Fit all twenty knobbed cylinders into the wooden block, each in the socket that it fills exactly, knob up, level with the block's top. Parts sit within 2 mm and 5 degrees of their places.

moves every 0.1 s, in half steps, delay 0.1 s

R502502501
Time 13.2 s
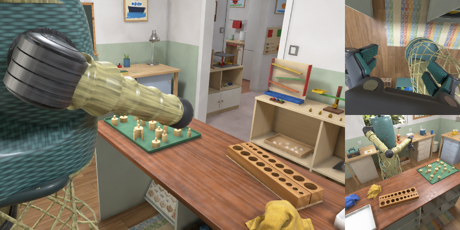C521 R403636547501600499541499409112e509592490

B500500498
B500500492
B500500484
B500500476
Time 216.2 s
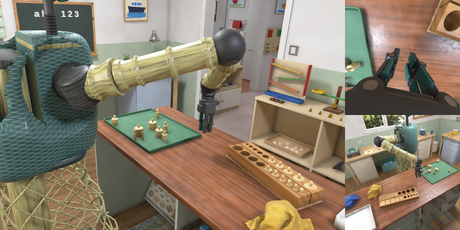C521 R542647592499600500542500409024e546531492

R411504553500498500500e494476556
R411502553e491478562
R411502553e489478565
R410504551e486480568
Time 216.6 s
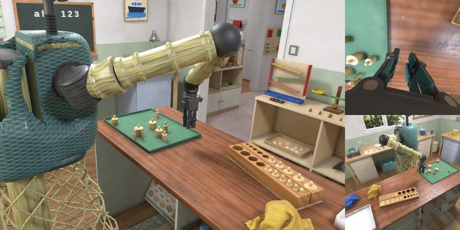C521 R521647604500600500543500410024e545528508

R411504553e485480569
R418504548e482482569
R426504545e482482564
R440514535e484490555
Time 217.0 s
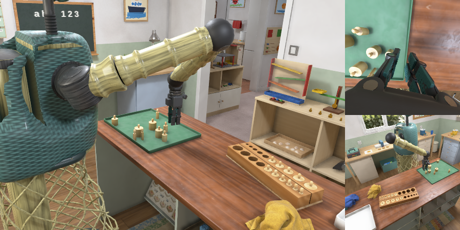C521 R502647615500600500543500410024e542525525

R456526526e489500543
R476542516e494512534
R491552508e499516523
R499544504e500514516
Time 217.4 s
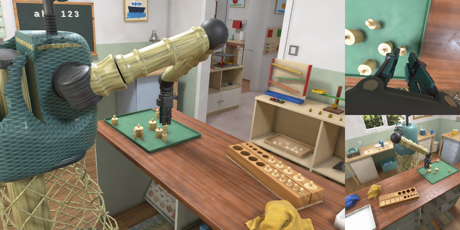C521 R493654619500600500543500410024e541529534

R502530501e500504506
R502516501e498494499
Re497492497
hold
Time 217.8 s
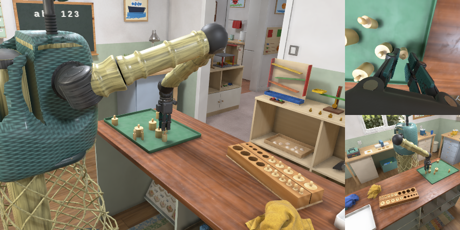C521 R493659619499600500543500410024e541532536

hold
R503510500
R504518498
R503524500
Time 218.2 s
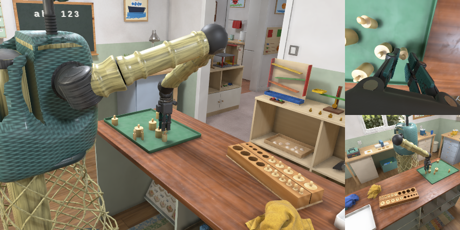C521 R493660619499600500543500410024e541532536

R502528501
R502526501e500506503
R502520501e501500498
R502512501e498494499
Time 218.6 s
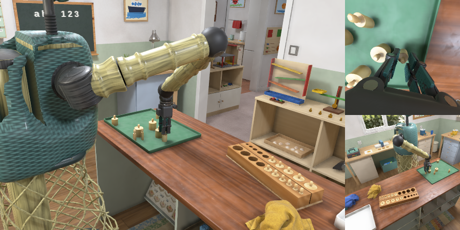C521 R494665619499600500543500410024e542535537

Re497492500
hold
hold
hold
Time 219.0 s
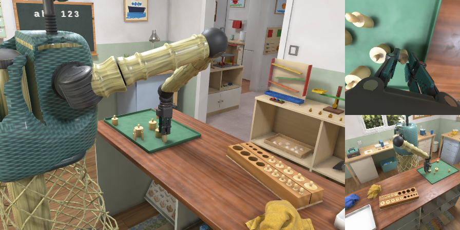C521 R493666619499600500543500410024e542536538

hold
R502502501500500500476
hold
hold
R502504501
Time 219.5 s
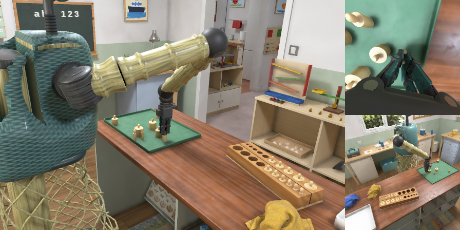C521 R493665619499600500543500410006e542535537

hold
hold
R502494501
R503480500
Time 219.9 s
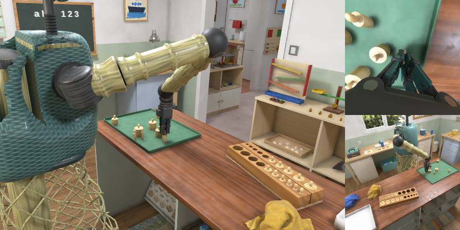C521 R493665619499600500543500410005e542535537

R514458496e497466470
R529438488e499454446
R551436478e502454425
R573444468e505464412
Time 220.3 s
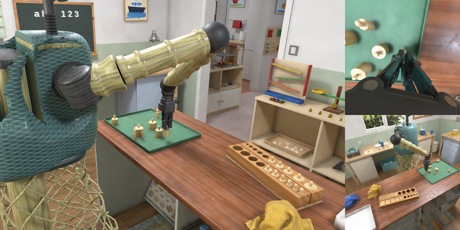C521 R500652616500600500543501410005e542528527

R588456460e509476402
R593470457e508484403
R596482457e507492407
R598488455e503496415
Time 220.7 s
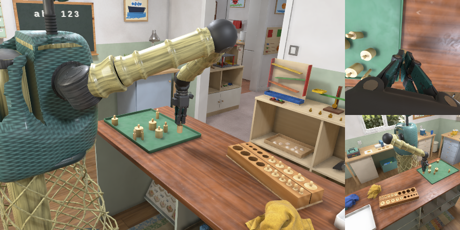C521 R517645607499600501543501410005e544526511

R598494455e501500416
R599496454e500504421
R600498455e499506425
R599502456e498508429
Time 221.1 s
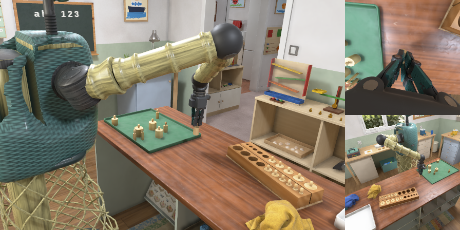C521 R542643595499600501543501410005e546530491

R598504455e497510434
R599504456e496510438
R600504455e495510442
R599504454e495510445
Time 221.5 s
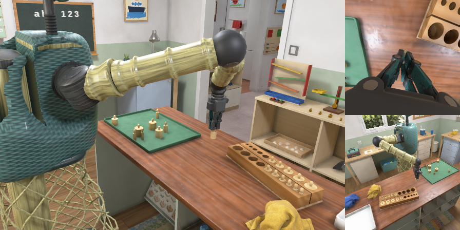C521 R563643584499600500543501410005e546534480

R599502454e495512448
R599504456e496512456
R600506455e495510461
R599506456e495510466
